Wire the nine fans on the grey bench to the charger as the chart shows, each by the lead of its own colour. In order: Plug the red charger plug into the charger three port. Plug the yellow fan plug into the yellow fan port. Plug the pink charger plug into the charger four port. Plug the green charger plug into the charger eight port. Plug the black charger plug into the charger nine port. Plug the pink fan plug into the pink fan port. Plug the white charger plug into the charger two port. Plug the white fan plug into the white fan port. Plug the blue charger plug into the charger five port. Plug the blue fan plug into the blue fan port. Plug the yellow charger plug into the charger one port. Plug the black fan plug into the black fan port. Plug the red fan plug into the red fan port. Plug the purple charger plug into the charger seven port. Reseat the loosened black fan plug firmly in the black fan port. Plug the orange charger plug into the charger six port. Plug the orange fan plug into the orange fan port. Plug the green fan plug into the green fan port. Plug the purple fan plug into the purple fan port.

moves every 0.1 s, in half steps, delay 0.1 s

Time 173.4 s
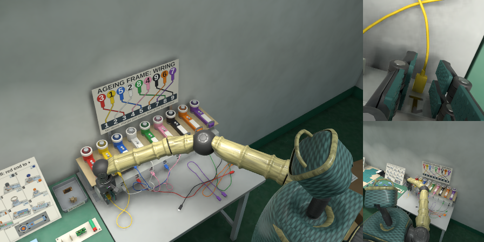C542 R420849485502600501419502441029e534762501

R530438481500504500500
R553448483498518501500
R572464488498534501500e546438562
R574478496498556501500e544440554
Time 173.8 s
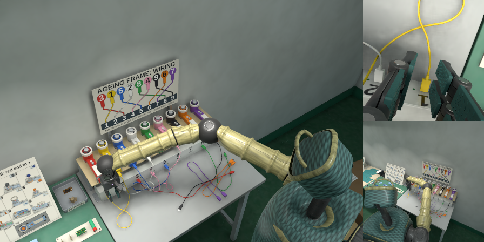C542 R429838482501600500414501449029e540751509

R563488497498574501500e539452543
R555496497498580499500
R553498498499580498500
R554496500499582498500
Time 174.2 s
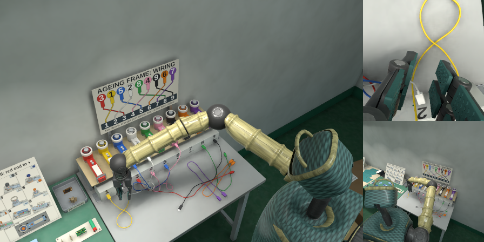C542 R444835481501600500400501509029e550738521

R556494499498582501500
R554496500498582501500
R554496500500582500503
R551496498499580498500
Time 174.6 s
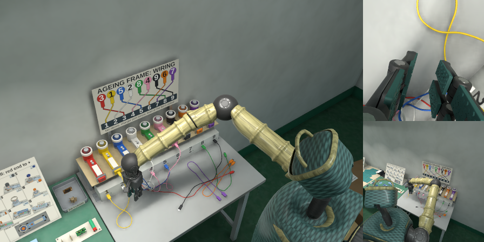C542 R457834481500600499425500566029e557728526

R552496500499580498508e527452507
R552496502500580500500e526448503
R554496501500582500504e528448503
R554496501498582501500e525450499
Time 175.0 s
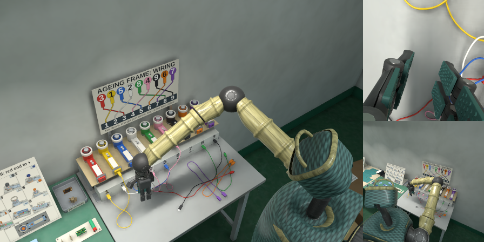C542 R467834481499600499470500595040e562720527

R552498502498580501504
R551496503499580498500
R552498502499582498505
R553498504500580500500
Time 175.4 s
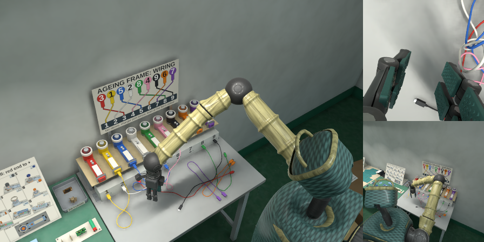C542 R480833482499600499539501592051e569706525

R554498506500580500504e518442476
R553498504499580498500
R551498504499580498504
R552500506499580498500
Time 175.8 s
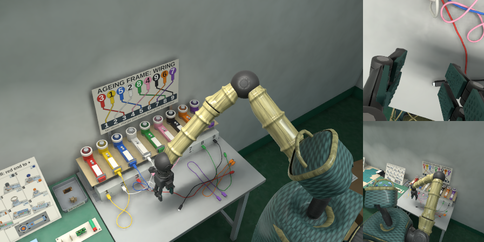C542 R492833483499600500585501552059e572693520

R554504506500580500505
R551508504500580500500e502450454
R549514503499580498500e494456448
R549526505499580498500e483466447
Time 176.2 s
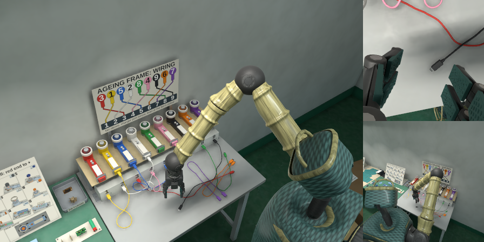C542 R502835484499600500600501501065e573685513

R545538504500574500500e473480447
R532554503500550500500e461504457
R523566502499528498500e452524470
R511556501e460528482
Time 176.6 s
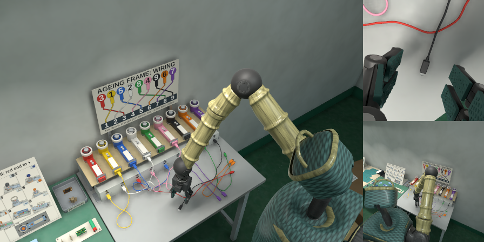C542 R511847485500600500589500454065e565682501

R504536501500502500500e474520489
R504516499e488510495
Re498502499
R500500500
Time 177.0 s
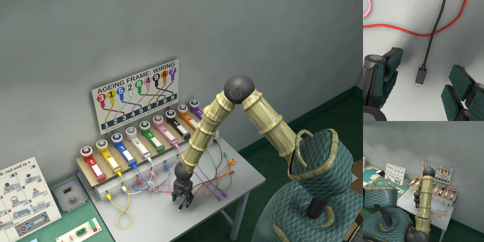C542 R512852485500600500588500453065e562685499

hold
R499502498500500500461
R499510496500498500500
R499520496500494500500
R497526497
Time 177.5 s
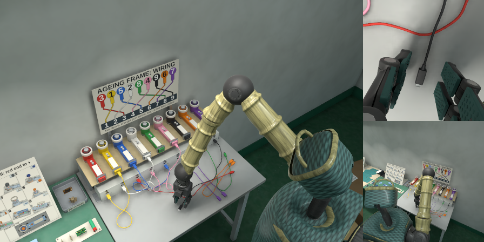C542 R512853484500600500589500454031e561686499

R498526499502496499500
R499520498
R499514498
R500508500
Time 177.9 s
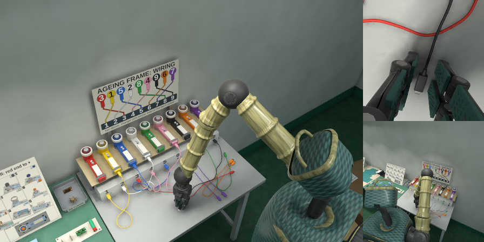C542 R512859484500600501590500456026e556690497

hold
hold
R500498500500500500474
hold
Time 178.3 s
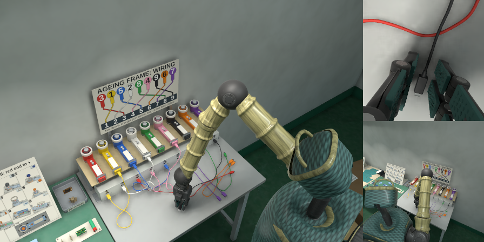C542 R512859484500600501590500456025e556690497

R500500500
hold
hold
hold
R501484498
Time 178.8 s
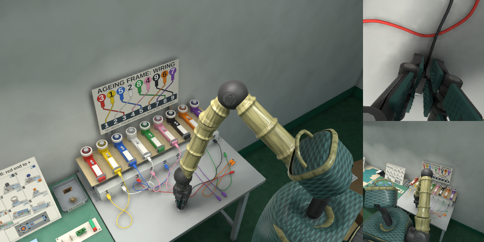C542 R512859484500600500590500456012e556690497

R502464499500498500500
R501444502500484500500
R502434506500468500500
R504438515500448500500
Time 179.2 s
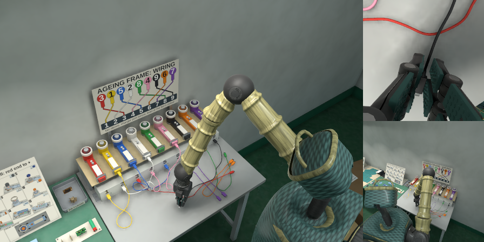C542 R512850484500600501593500464012e561686499

R506446523499430498500
R509456531499422498500
R510464537500418500500
R513472540502418499500
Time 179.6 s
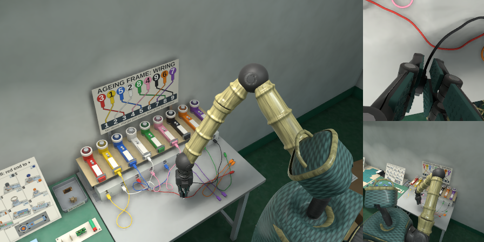C542 R513838490500600501599500517012e577683515

R514478544502420499500e564522565
R513482546500420500500e563526563
R513486548500418500500
R514488550502420501500
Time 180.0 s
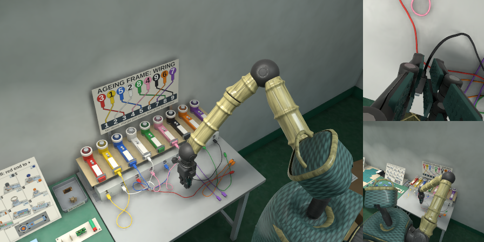C542 R516833500499600501570500572012e592688531

R514490550502420501500
R513490548500418500500
R513492548500420500500
R514490550500420500500
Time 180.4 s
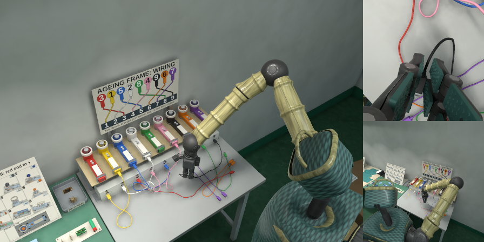C542 R520831513497600500507500600012e609699546

R514490550500420500500
R513490548501420502500
R513490548501418502500
R513490548500418500500
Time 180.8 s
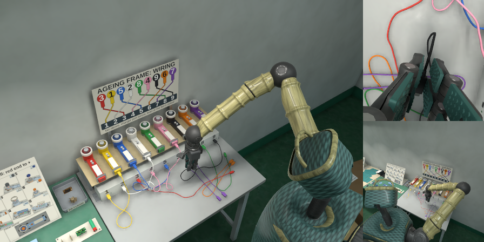C542 R523829524497600498448500585012e622707554

R516490550500420500500
R514488550500420500500
R513490548500418500500
R513490548500418500500
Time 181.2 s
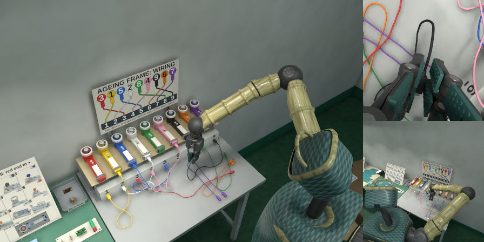C542 R526826534498600496411500546012e630712558

R514490550500418500500
R513490548500418500500
R514492550500420500500
R511492555500422500500
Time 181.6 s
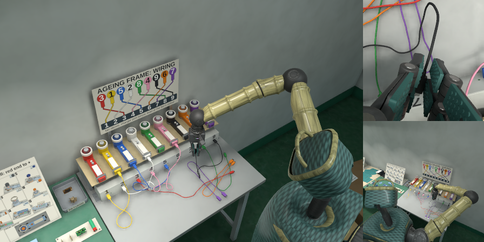C542 R529824545501600495401500485012e637718561

R507494562500428500500
R500506568499450498500
R492514567502474499500
R485516550502490499500
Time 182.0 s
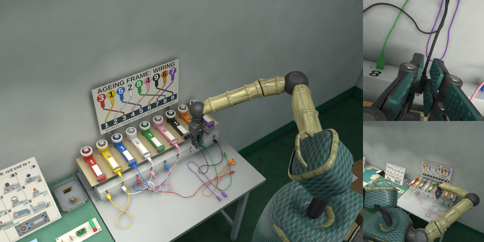C542 R530825560503600495417500444012e640724563

R487514528
R491508513
hold
hold
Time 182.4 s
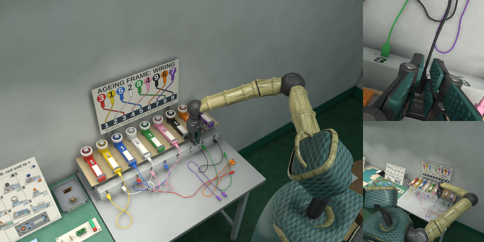C542 R527827566504600495419500442012e637726564

hold
hold
hold
R499498496
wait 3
R492500502500498500500
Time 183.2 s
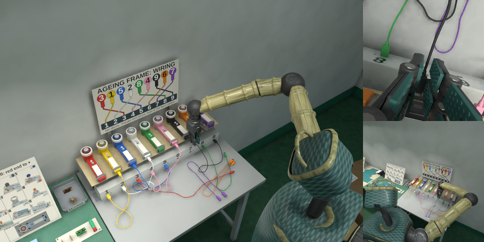C542 R527827566503600496419500442012e637726564

R487500504
R485502504
R485500506
R491498505
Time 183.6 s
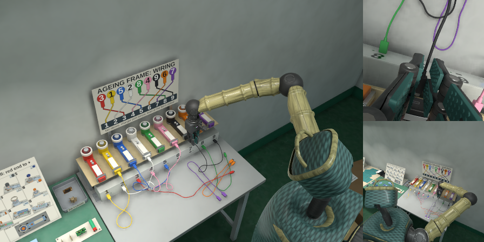C542 R525827566504600495419500441012e635726564

R495498505
R496500507
R494500508
R492498508
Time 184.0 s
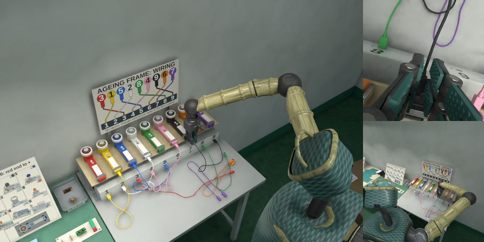C542 R523827568503600495419500441012e633727564

R492500508
R492500508
R494500508501500502500
hold
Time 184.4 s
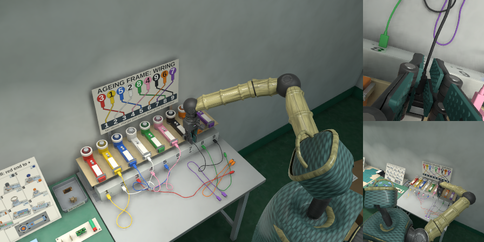C542 R523827569504600495419500441012e632727563

hold
R492500508
R491500511
R487500514503500503500
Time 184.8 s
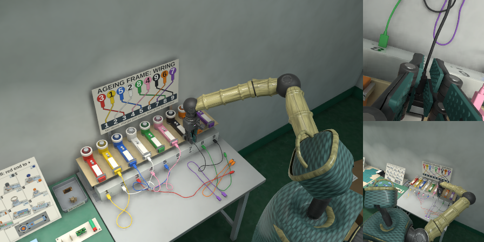C542 R523827569504600494419500441012e632728564

R488502516505500505500
R489502513510500506500
R492502508510500507500
R493500506
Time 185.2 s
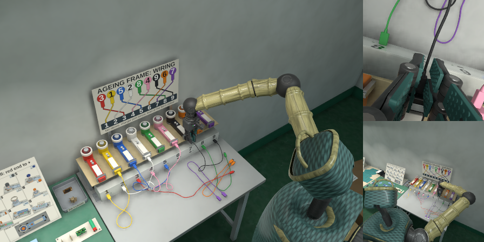C542 R522827569503600497419500441012e633727563

R495500505
R498498501500500500500
R501498498498500499500
R501498496
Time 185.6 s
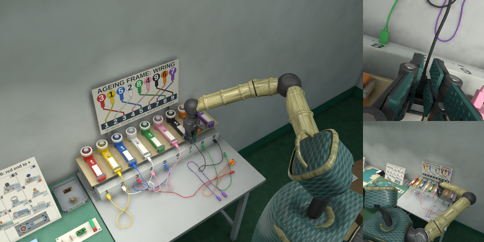C542 R522827569502600497419500441012e633727564

hold
hold
R501498496500500500514
hold
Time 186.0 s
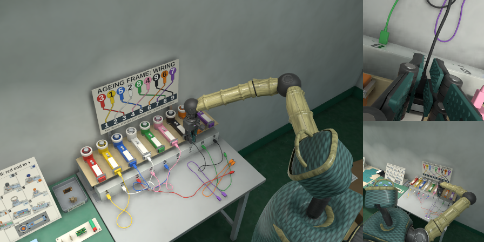C542 R522827569502600497419500441012e633727564

hold
hold
R501492496
R506478490
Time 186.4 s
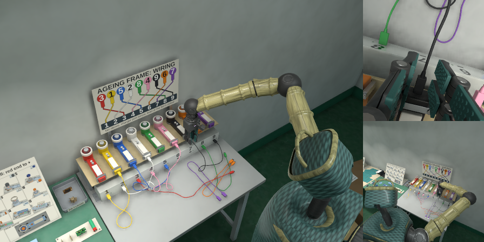C542 R523827569502600497419500441026e634726564

R519470480
R538474471
R556486464500514500500
R570498460500538500500
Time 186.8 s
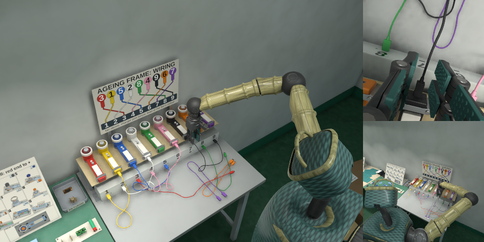C542 R527822565502600497419500441026e639724563

R577508456500558500500
R578510453500570500500
R577510456500574500504
R579510455500576500500
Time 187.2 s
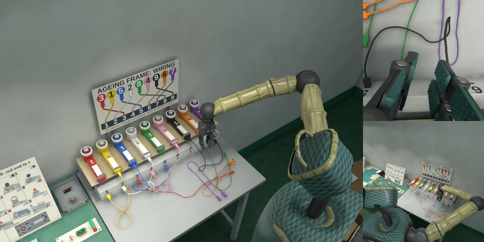C542 R546823555500600498401499484026e659721562

R579512457501576498513
R577512458501576498500
R575518456499576498509
R574528459499576498500
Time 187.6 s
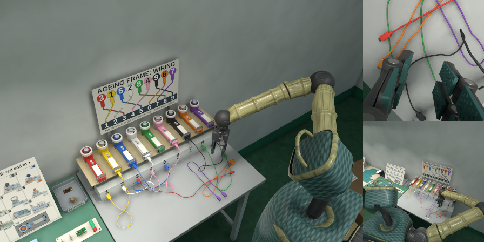C542 R563826545499600499409499541042e675722560

R563544466501574498509
R548562472501570498500
R534572480499556498508
R518576489499532498500
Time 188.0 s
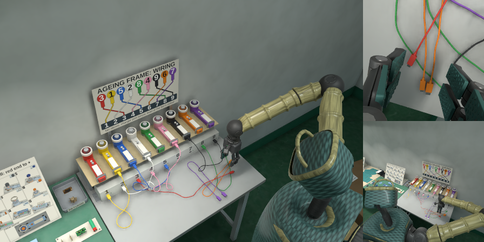C542 R575836539500600501439499580057e681725560

R507564496500512500500
R503548497
R501526498500500500500
hold
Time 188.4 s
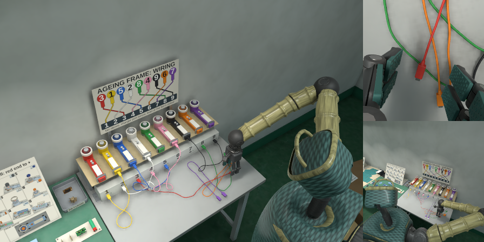C542 R578851537500600500452500588065e677730562

hold
R499498498
hold
R501504498499500502460
R502512493494498510500e531526498
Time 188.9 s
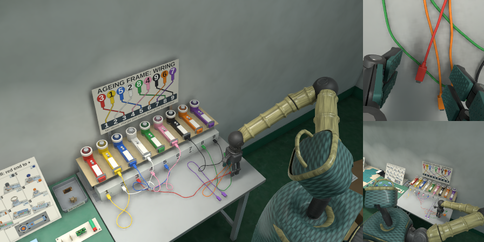C542 R578851537500600500452500588065e677730562

R502518493494498514500e541534497
R503522495494498514500e534532497
R501524498494500510500
R499520498
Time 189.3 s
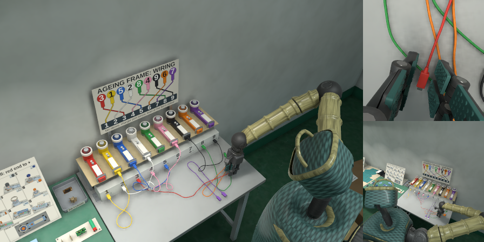C542 R579855536492600496451500587025e684736562

R498512499
hold
hold
R502500499500498500474
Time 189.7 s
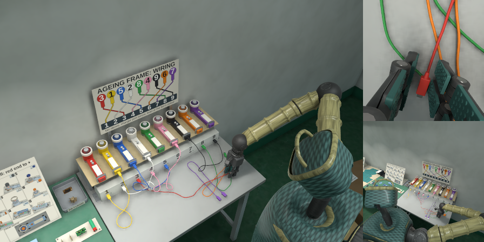C542 R578858536490599495451500587025e684737562

hold
hold
hold
R499498498
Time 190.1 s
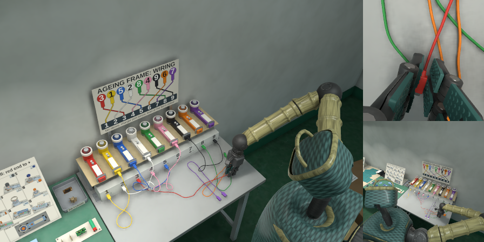C542 R579858536490599494450500587012e684737562

hold
hold
R498484499
R498464499
R495440495
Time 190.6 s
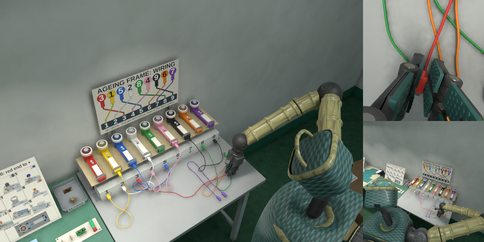C542 R578856536490599494450500587012e685737562

R487426489500496500500
R468428476499490498500
R447442459499484498500
R424460442501476498500e400456513
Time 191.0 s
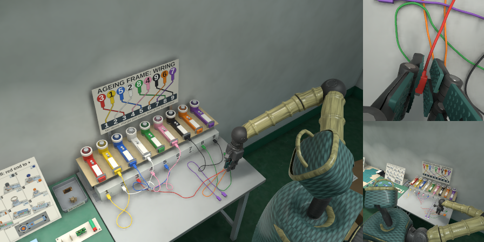C542 R572839531491599494444500583012e681728561

R410478430501468498500
R404490423499464498500
R404496423500464500500
R406498422500464500500
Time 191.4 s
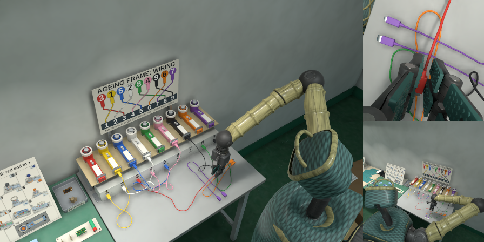C542 R554836517495600493427501568012e658721562

R404498423502464499500
R404498423502464501500
R402496424501464502500
R404496425500466500500e380506471
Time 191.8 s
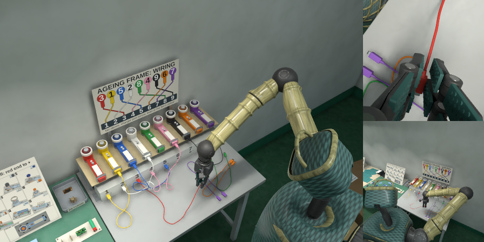C542 R533836499497600494411500546012e625716559

R404498425502464499500
R402498425502464501500
R401496428502464501500
R397494435502464501500
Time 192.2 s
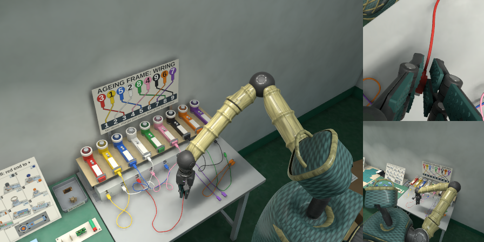C542 R509835481500600495401501516012e591718547

R394492447502466501500
R386488463502466501500
R382486479502464501500
R380484494501464502500
